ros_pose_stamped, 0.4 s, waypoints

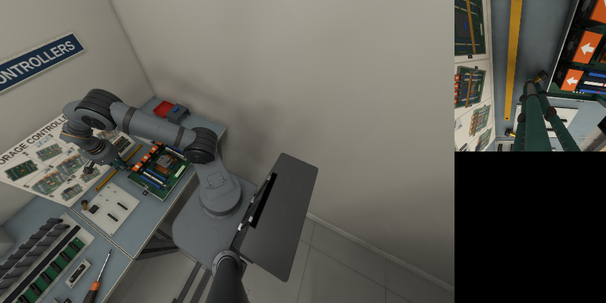R 604 88 21, 0 1 -100, -60 -80 -1, 15. Base. Camera -27 111 751, 25 -44 -86, -87 -49 0
pose: {position: {x: 0.6042, y: 0.0876, z: 0.0208}, orientation: {x: -0.949, y: 0.316, z: 0.000, w: 0.006}}
gripper: {position: 0.0148}
base: {forward: 0.0000, left: 0.0000, turn_left: 0.000}

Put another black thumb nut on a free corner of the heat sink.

pose: {position: {x: 0.6091, y: 0.0498, z: 0.0232}, orientation: {x: -0.984, y: 0.179, z: 0.006, w: 0.000}}
gripper: {position: 0.0089}
base: {forward: 0.0000, left: -0.0001, turn_left: 0.000}
